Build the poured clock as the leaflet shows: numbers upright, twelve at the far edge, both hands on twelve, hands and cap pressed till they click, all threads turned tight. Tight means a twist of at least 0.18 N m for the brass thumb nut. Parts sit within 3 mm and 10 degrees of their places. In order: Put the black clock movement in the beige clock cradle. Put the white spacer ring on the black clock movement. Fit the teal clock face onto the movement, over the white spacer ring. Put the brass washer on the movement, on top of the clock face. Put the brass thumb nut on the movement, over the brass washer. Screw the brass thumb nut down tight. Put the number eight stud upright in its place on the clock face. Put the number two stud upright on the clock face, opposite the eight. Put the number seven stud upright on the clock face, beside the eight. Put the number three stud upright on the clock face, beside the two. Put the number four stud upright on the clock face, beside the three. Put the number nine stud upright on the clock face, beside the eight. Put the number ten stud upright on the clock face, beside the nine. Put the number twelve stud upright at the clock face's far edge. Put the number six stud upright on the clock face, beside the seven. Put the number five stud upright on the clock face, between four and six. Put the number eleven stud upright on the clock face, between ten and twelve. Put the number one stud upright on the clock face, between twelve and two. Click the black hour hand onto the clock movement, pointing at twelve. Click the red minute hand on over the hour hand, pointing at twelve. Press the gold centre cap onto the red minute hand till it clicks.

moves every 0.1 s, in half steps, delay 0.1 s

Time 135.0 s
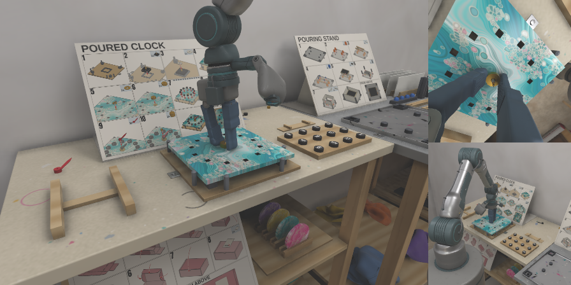C523 R511563390510599492572487432025e558429358

R495498495500584502500
R495498497500576502500
R495498497500572500500
R494498499500572500500
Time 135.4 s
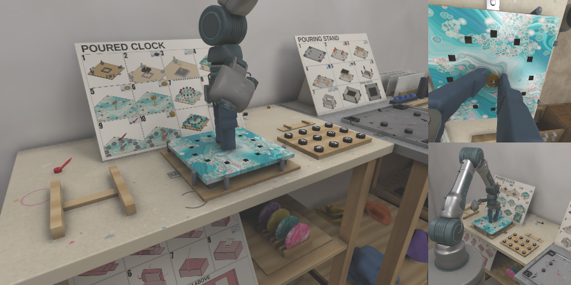C523 R509563389503599488520488403024e559429359

R494498500500574500500
R494498500501574502500
R493498502501574502500
R493498504500574500500
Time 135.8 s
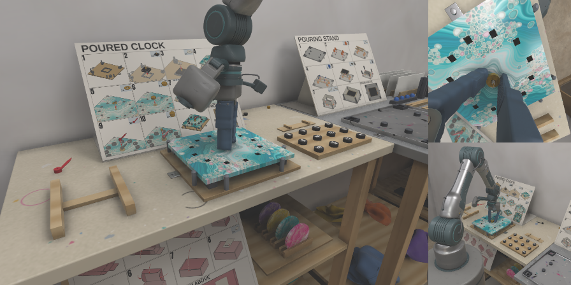C523 R508563389496599489467488406024e561428359

R495498505500574500500
R496500507502572500500
R498500508502568500500
R500500506500552502500
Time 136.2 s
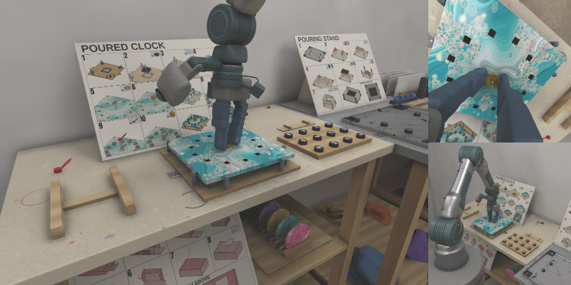C523 R506563390491599492424488436026e561427359

R501498504500534502500
R503498503500516500500
hold
R502498500
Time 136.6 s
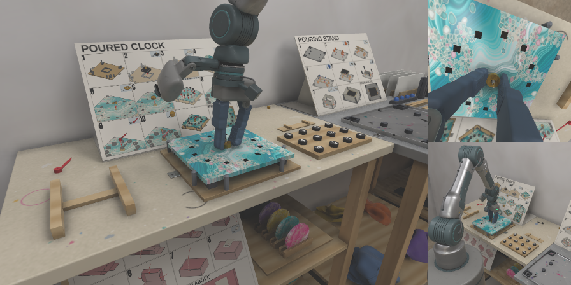C523 R506563390489599494412488454024e562426359

hold
R502498500502504500500
R501498504502526500500
R500498506500544500500
R503498505500534500500
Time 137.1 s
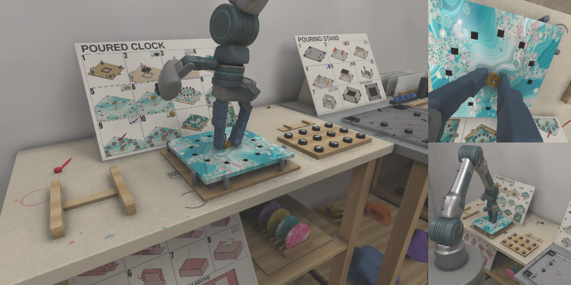C523 R505563391488599496407488465025e562426358

R504500501
hold
hold
R503500503500526498500
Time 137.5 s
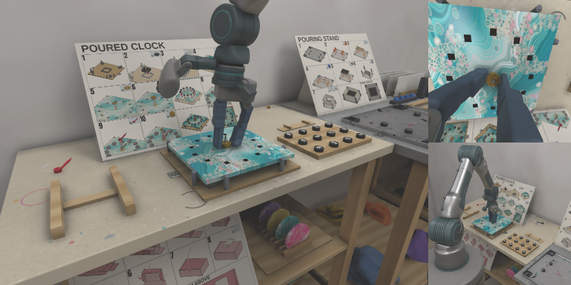C523 R505563391488599497404487475025e562425358

R503500505500548498500
R505500503500536500500
R506500501500514502500
hold
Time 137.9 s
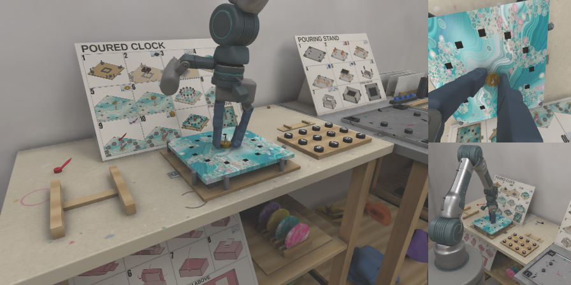C523 R505563392488599500401488497025e562425357

R504500499
R504500499500502498500
R504500499500510498500
R506500501500522500500
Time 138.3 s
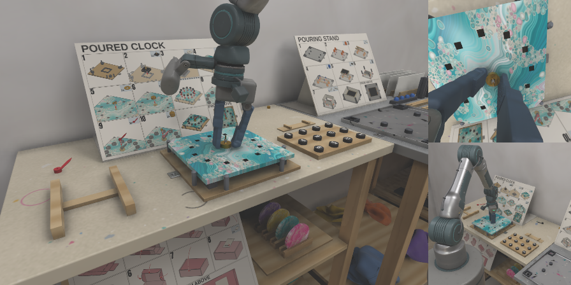C523 R505563392488599500401488499025e562425357

R505500503500540500500
R507500506500552500500
R505500503500546500500
R505500503500530500500
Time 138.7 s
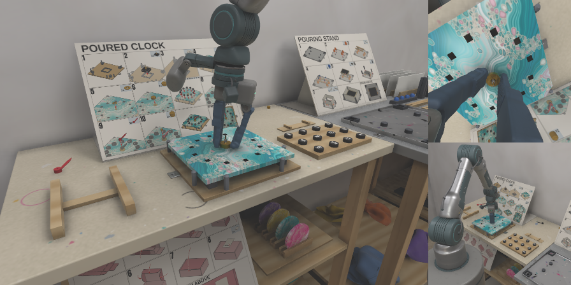C523 R505563393488599503405487529024e562425357

R504500501500516498500
hold
hold
hold
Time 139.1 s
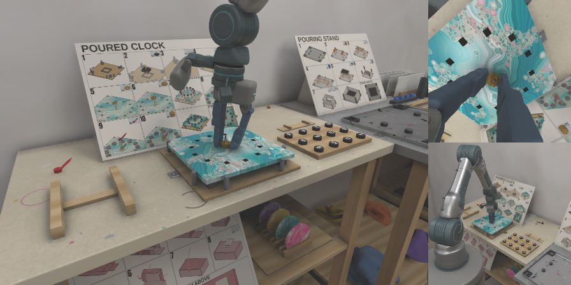C523 R505563393489599505408488537024e562425356

R504500499500510500500
R504500501500522500500
R506500501500538500500
R507500504500548500500
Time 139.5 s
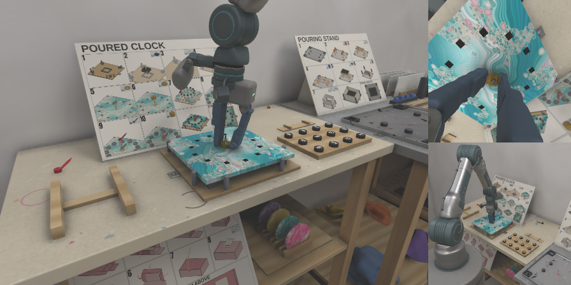C523 R505563394489599506412488546025e562425356

R508500502500542500500
R506500500500528500500
R504500499500514498500
R504500499500506498500
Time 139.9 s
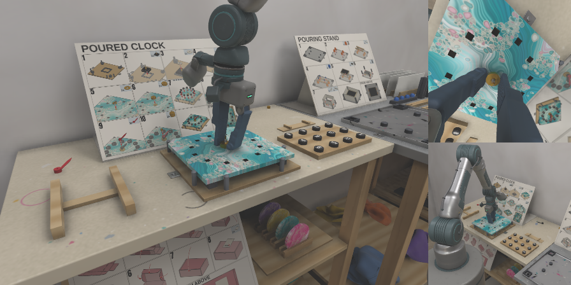C523 R506563395491599508427487567025e561425356

hold
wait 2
R503498497500500500511
hold
hold
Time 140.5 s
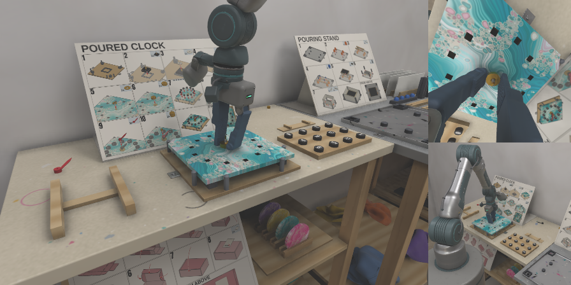C523 R506563395491599509428488568026e561425356

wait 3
R502496499
R502492500
R500476502
R499458504500496500495
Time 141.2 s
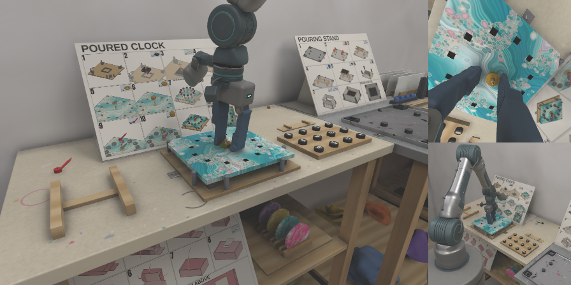C523 R506563395491599509428488568036e561425356

R507442512501482502500
R523438524501466502500
R546454539501450502500
R568480548501440504500
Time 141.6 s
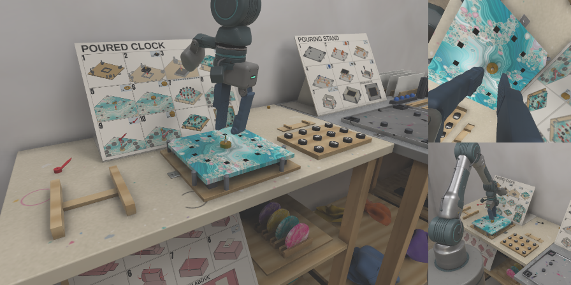C523 R508552397489599508420487558031e567419354

R587508549501440504500
R596524545501446504500
R599534542501448504500
R601534540501448504500
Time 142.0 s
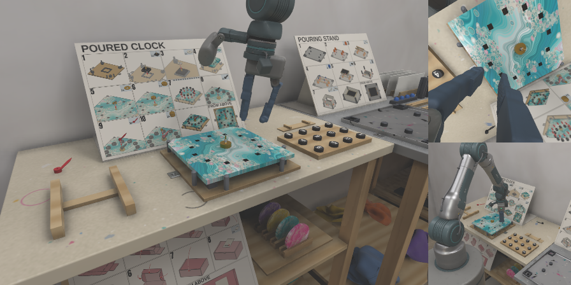C523 R524552408484599503404483520031e577416362

R599532540501446504500
R593530538500448502500
R571524529500458502500
R545514518500472500500
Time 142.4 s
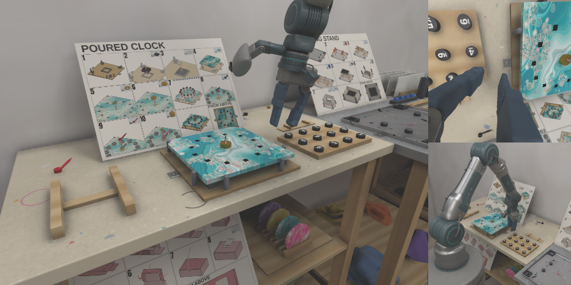C523 R545560417480598496404480483031e587419373

R521504507
R508500500500496498500
hold
hold
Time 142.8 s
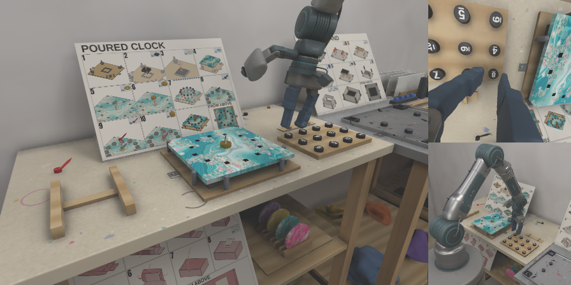C523 R551562420481598494407480470031e589421377

hold
hold
R499496496
hold
hold
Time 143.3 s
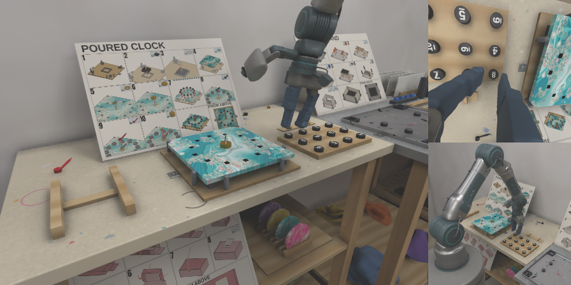C523 R551562420481598494407480470031e589421376

R499498498
hold
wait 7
R499506498501500502496
R499516498
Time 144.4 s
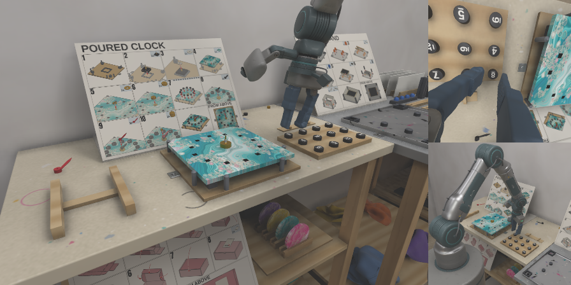C523 R550562420481598494407480470031e589421376

R499524498
R496526499
R497520497
R499512496
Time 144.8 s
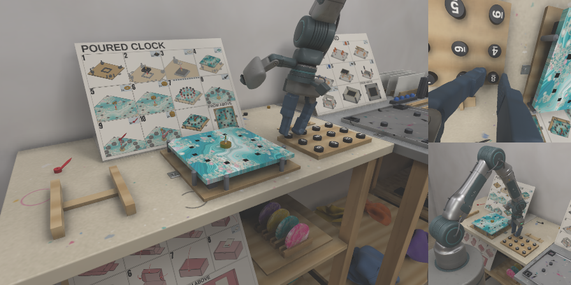C523 R550568420480598494407479470027e588424379

R503506497
R504506499
hold
hold
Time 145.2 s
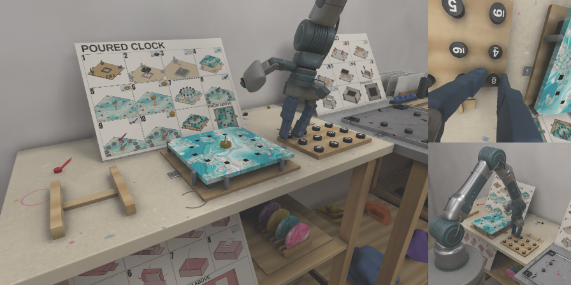C523 R550569420480598494407479470026e587425380

R500502498500500500474
hold
hold
hold
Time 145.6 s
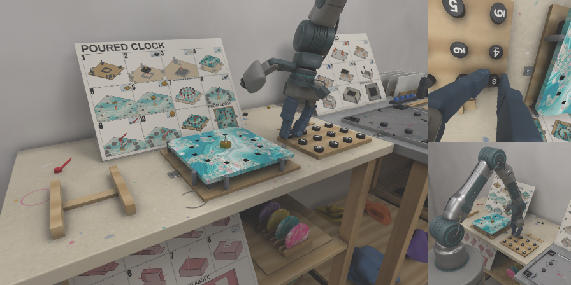C523 R550569420480598494407480470020e587425380

hold
hold
R499494498
R499488498
R500476498
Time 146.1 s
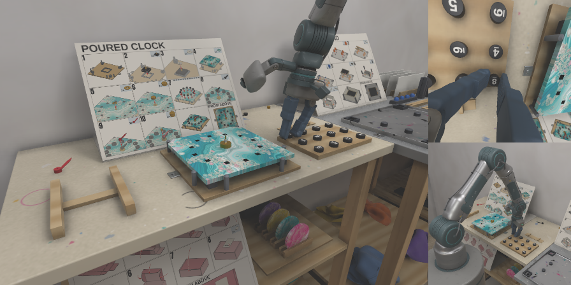C523 R550569420480598494407479470020e587425380

R500466494
R489462485
R476466471
R453470451
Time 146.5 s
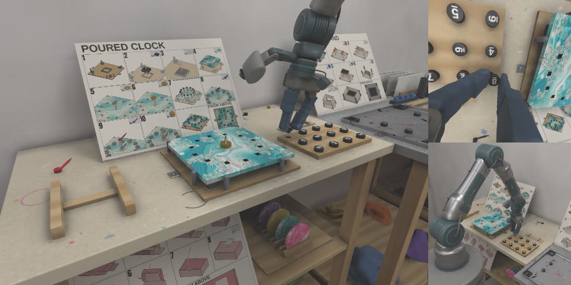C523 R549563418480598494407479470020e588421376

R432472429500500502500
R420474416
R417476413
R415480414
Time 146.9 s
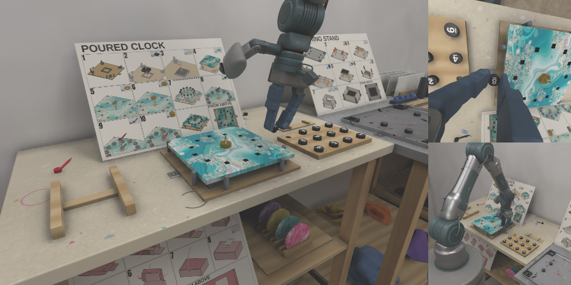C523 R534557403480598494407479471020e583417367

R412486416
R409492419499498504500
R406494424
R401498435
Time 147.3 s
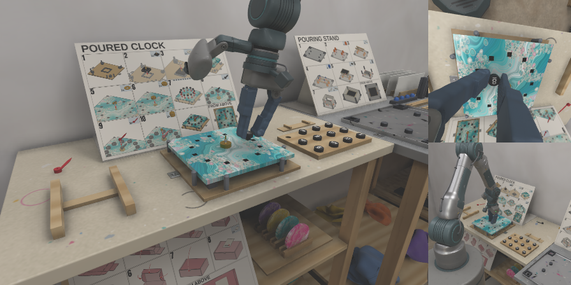C523 R516555386479598494407479470020e574415356

R403502444
R424504460
R449502473499500504500
R476500488
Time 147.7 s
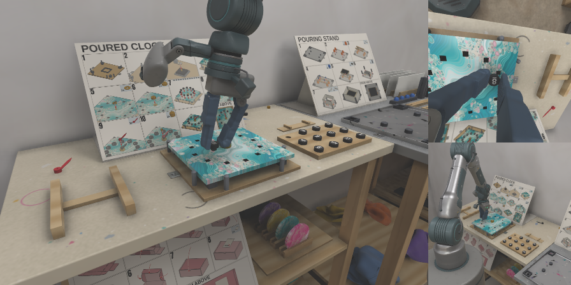C523 R497556375479598494407478470020e564419349

hold
hold
hold
hold
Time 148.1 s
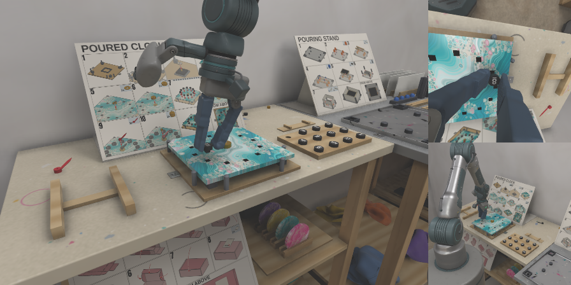C523 R495556374478597494407477470020e562420348

hold
hold
R504498501
hold
hold
hold
R502496500
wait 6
R502508499
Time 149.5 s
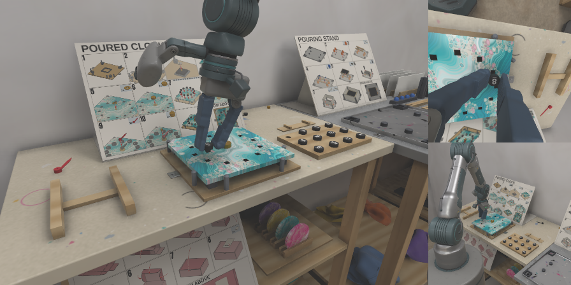C523 R496556374478597494407477470020e562420349

R501520496
R501528496500502498500
R501526496
R500518498500500500500
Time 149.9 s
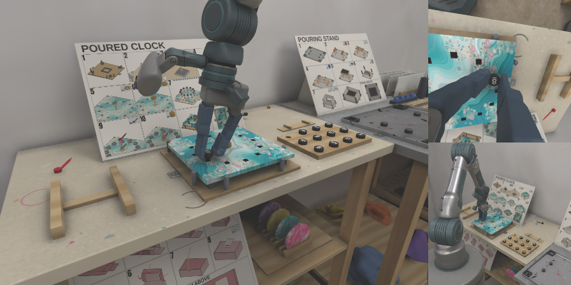C523 R495561374479598494407478471020e560422349

R502514499
hold
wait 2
R502498499500500500510
R502498499500500500507
